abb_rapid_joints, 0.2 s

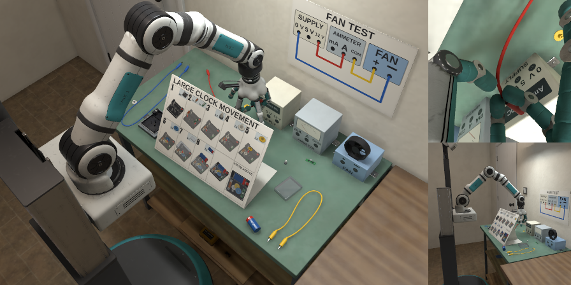R joints 5 39 97 0 41 6, 639 -52 933, 6 -1 -100, 98 -19 6, 12, tips 0 -19 130, 94 -31 143, 8 6 132, -10 9 133, -94 -31 143. Torso joints 727. Base. Camera -138 -749 2051, 40 48 -78, 71 -70 -6
MoveAbsJ [5.2,38.7,96.5,0.0,41.0,6.0], vmax, fine, tool0;
g_MoveTo 12.0;
Set_thumb [0.0,-18.6,130.3];
Set_index [93.6,-30.6,142.9];
Set_middle [8.4,6.3,132.2];
Set_ring [-9.5,8.7,132.6];
Set_little [-93.6,-30.6,142.8];
Set_torso [726.5];
Set_base [0.0,0.0,0.0];

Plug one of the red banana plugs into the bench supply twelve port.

MoveAbsJ [8.5,41.1,97.9,0.3,36.6,-0.6], vmax, fine, tool0;
g_MoveTo 0.0;
Set_thumb [0.0,-18.7,130.4];
Set_index [94.1,-30.0,142.5];
Set_middle [4.6,6.0,130.9];
Set_ring [-4.5,6.8,130.6];
Set_little [-93.2,-30.6,142.9];
Set_base [-0.1,0.1,0.0];
